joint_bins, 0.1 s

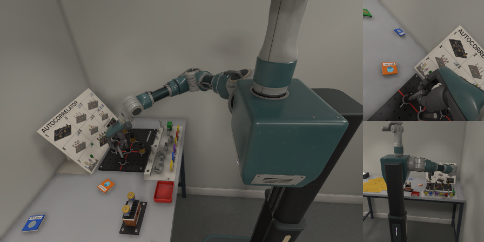R joints 62 60 -74 101 56 -52 33, 585 -223 121, 0 0 -100, 97 25 0, 2, tips 15 38 124, 24 59 125, 6 53 124, -10 42 56, -22 41 51. Torso joints 802. Base. Camera 207 386 698, 10 -81 -57, -99 -9 -5

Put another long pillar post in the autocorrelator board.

128 128 128 128 128 128 128 0 128 128 128 128 128 128 128 128 128 128 128 128 128 128 128 128 128 128 128
